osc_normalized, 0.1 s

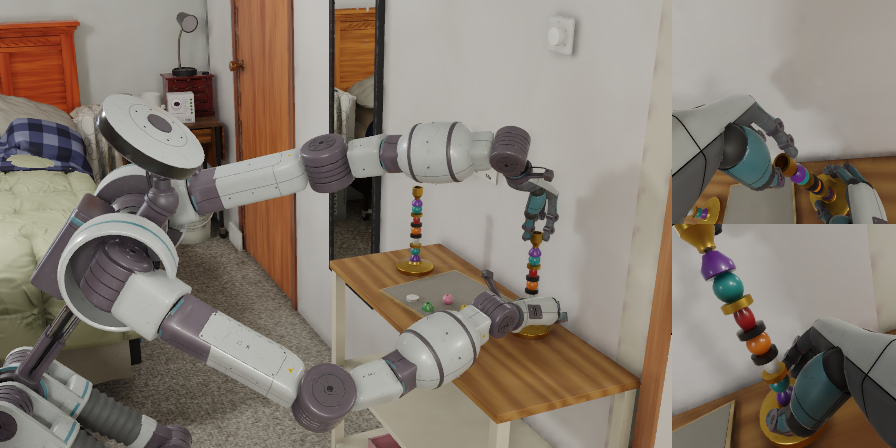R 1048 6 859, 19 81 -56, 98 -15 12, 60, tips 21 17 153, 30 98 155, 6 98 155. L 1040 4 1076, 0 0 -100, -74 -67 0, 0, tips 4 -44 153, 38 -72 155, 9 -55 87. Base. Camera 370 -1829 1787, 10 93 -34, 99 -10 0

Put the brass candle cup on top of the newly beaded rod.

[0.000, 0.000, 0.000, 0.000, 0.000, 0.000, 0.03, 0.000, 0.000, 0.000, 0.000, 0.000, 0.000, 0.000, 0.000, 0.000, 0.000, 0.000, 0.000, 0.000, 0.000, 0.000, 0.98, -0.010, 0.010, 0.000, 0.009, -0.008, 0.000, 0.000, 0.000, 0.000, 0.000, 0.000, 0.000]
